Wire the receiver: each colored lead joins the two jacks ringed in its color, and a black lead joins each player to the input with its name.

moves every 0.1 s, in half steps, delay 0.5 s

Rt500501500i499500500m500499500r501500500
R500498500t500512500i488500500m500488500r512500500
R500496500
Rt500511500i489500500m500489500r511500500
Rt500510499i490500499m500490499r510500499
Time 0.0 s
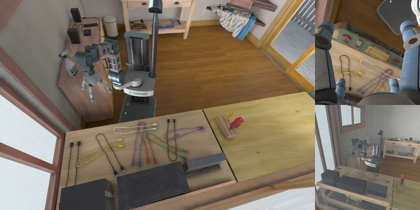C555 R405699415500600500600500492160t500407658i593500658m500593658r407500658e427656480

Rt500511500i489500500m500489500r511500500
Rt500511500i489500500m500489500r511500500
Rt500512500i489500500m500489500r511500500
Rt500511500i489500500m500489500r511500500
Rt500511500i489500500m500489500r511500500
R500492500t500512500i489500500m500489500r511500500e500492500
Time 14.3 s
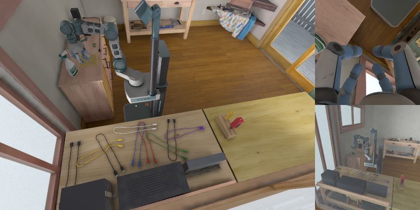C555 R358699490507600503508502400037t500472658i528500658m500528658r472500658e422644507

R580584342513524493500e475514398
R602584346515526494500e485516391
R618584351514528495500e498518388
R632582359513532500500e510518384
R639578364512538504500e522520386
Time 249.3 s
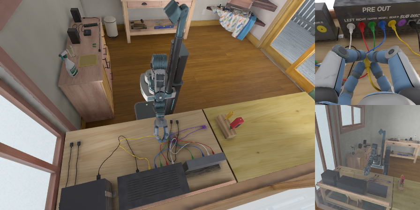C555 R522743342509551414426561528017t500483656i513500655m500520656r480500656e512647434

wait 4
B498500500
B497500500
B495500499
B494500499
B493500500
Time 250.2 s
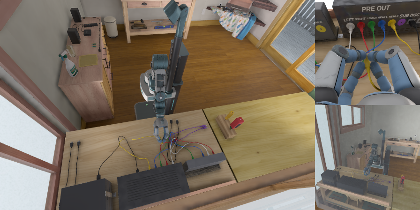C555 R522743342509551415426561528017t500483656i513500655m500520656r480500656e512647434

B492500500
B490500500
B490500500
B490500500
Rm500495498 B490500499
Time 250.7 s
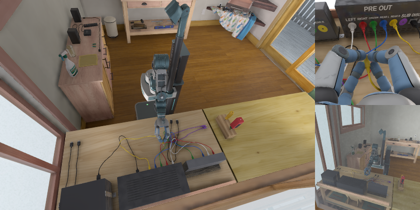C555 R524743342509551415426561529017t500483656i513500655m500520656r480500656e515647435

B490500499
B490500500
B491500500
B492500500
B494500500
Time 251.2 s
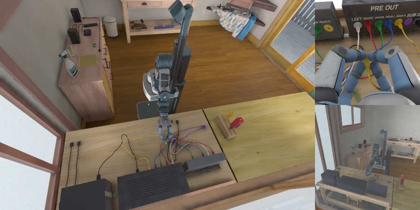C555 R530743343509551415426561529017t500483656i513500655m500520656r480500656e520647436

B495500500
B496500500
B497500500
hold
B499500500
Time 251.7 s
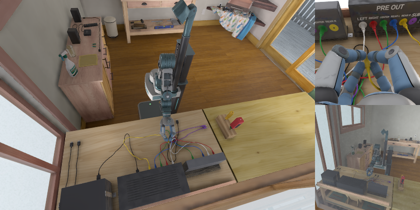C555 R534743344509551415426561529017t500483656i513500655m500520656r480500656e524647437

B498500500
B496500500
B494500500
B493500500
B492500500
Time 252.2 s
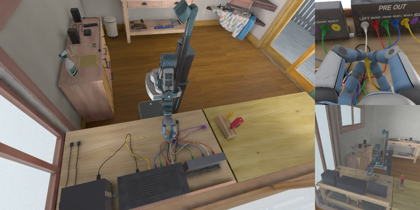C555 R535743345509551415426561529017t500483656i513500655m500520656r480500656e526647437

B491500500
B490500499
B490500499
B490500500
B490500500
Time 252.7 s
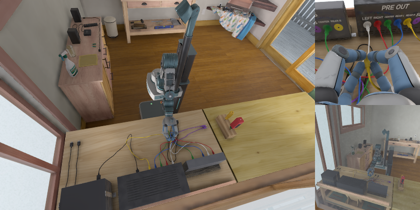C555 R538743345509551415426561529017t500483656i513500655m500520656r480500656e529647438

B491500500
B491500500
B492500500
B493500500
B495500500
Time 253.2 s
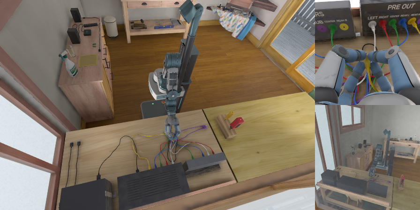C555 R543743347509551415426561529017t500483656i513500655m500520656r480500656e533647439

B496500500
hold
hold
B499500500
B496500500
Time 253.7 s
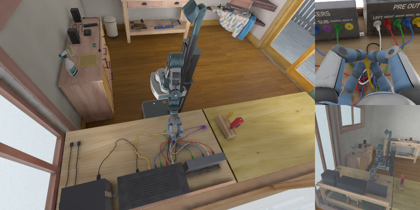C555 R547743348509551415426561529017t500483656i513500655m500520656r480500656e538647440

B494500500
B493500500
B492500499
B491500499
B490500500
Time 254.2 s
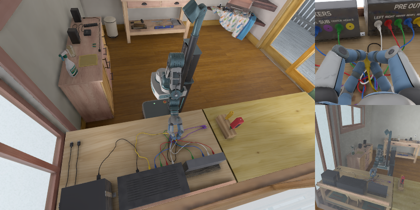C555 R548743348509551415426561529017t500483656i513500655m500520656r480500656e539647440

B490500500
B491500500
B492500500
B493500500
B494500500
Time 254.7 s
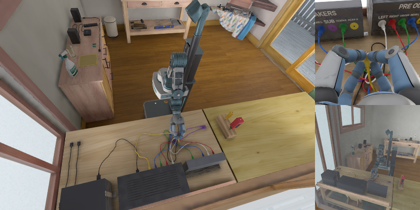C555 R552743349509551415426561529017t500483656i513500655m500520656r480500656e542647441

B496500500
hold
hold
hold
hold
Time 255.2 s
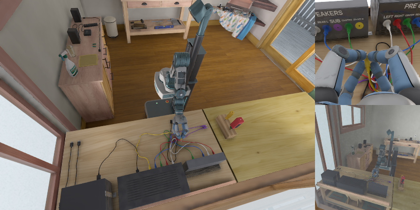C555 R557743350509551415426561529017t500483656i513500655m500520656r480500656e548647442

R501500496
R505506476
R512510454
R519514432
R522514419
R521516413
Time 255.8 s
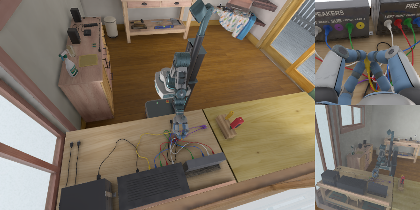C555 R557743350509551415426561529017t500483656i513500655m500520656r480500656e548647442

R521518416
R519520432
R516518449
R508510473
hold
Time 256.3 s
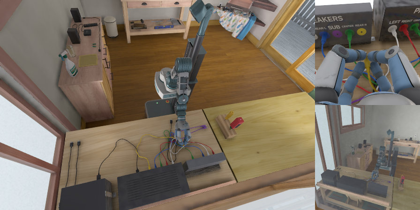C555 R561746334509551415426561529017t500483656i513500655m500520656r480500656e551654429

hold
hold
hold
R500500500
hold
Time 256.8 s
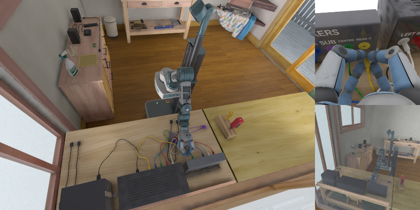C555 R565750321509551415426561529017t500483656i513500655m500520656r480500656e554660421

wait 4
R500500497
R505504486497500500500
R508506476496502499500
R508506483496502499500
hold
hold
hold
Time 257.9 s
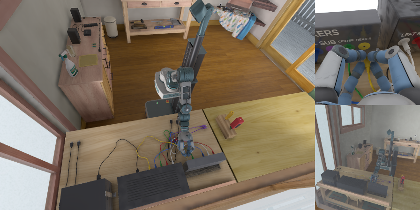C555 R565750320509551414426561529017t500483656i513500655m500520656r480500656e554661421

R501500498
hold
hold
hold
hold
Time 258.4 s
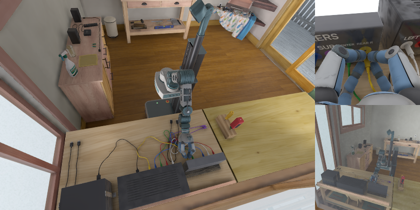C555 R566751317508549413426562528017t500483656i513500655m500520656r480500656e555663419

hold
R498502499
R500502497
R500502493
R500500493
R502500494
R502498491
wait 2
Rr505500499
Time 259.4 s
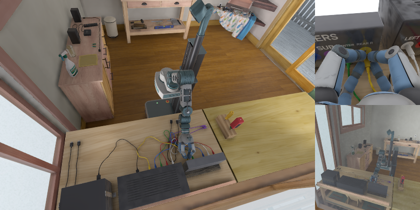C555 R566751317508549413426562528017t500483656i513500655m500520656r481500656e555663418

hold
hold
hold
Rr505500498
hold
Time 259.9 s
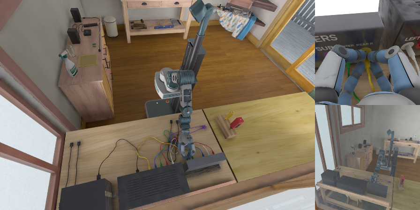C555 R566751316508550414426561528018t500483656i513500655m500520656r481500656e555664418

R502498494t500501500
R499498502m500494498
R497498510
R497500510i499500500
hold
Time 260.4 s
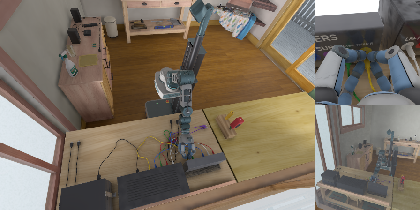C555 R566751316508550414426561528018t500483656i513500655m500520656r481500656e555664418

Rr506500498
Rm500494498
hold
Ri499500500
Rt500501500
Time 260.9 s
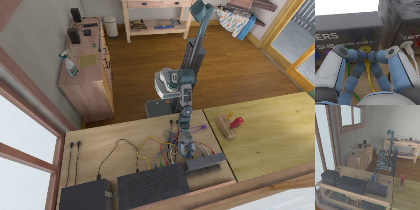C555 R566751318508549413426562528016t500484656i513500655m500520657r481500656e555663419

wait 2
R501502498506498499500m500493498
R500502497510498500500r506500498
R500500497m500493497
Ri499500500m500493497r507500498
Rt500501500r507500497
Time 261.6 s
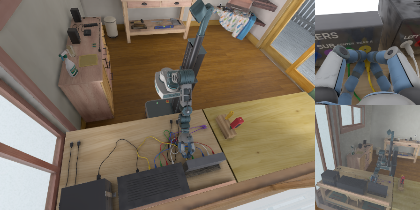C555 R566751318508549413426562528016t500485656i512500655m500520657r481500657e555663419

Rm500493497
hold
Rm500492497r508500497
R501502496i499500499
R500502493
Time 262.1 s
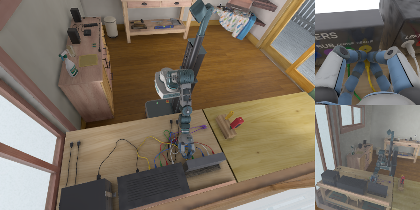C555 R566752317509553415426560530015t500485656i511500655m500519657r481500658e554662419

R500500493t500501500
R502498494i499500500
R502498491
hold
R502498491
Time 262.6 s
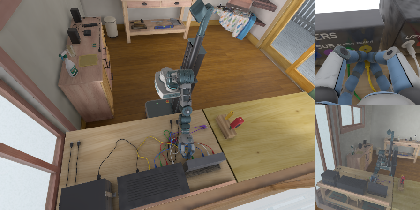C555 R566752317509553416426560530014t500486656i511500655m500519658r481500658e554663419

Rt500497502i506500503m500497500r503500500
Rm500496500
hold
Rm500494499r505500499
Rm500493498
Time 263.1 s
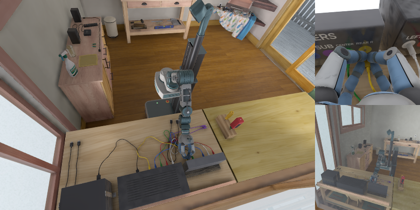C555 R566752317509553416426560530014t500486656i511500655m500520658r481500657e554663418

Rr506500498
Rm500493497
R500498503m500493497r507500497
R499498512m500492496r508500497
R498500516r508500496
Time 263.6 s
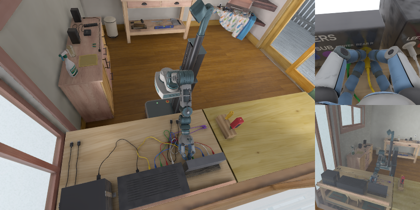C555 R566752316509553416426560530017t500484658i516500658m500520659r480500659e554663418

Rm500492496r509500496
R499500504
Rm500492496r510500495
Rr511500495
hold
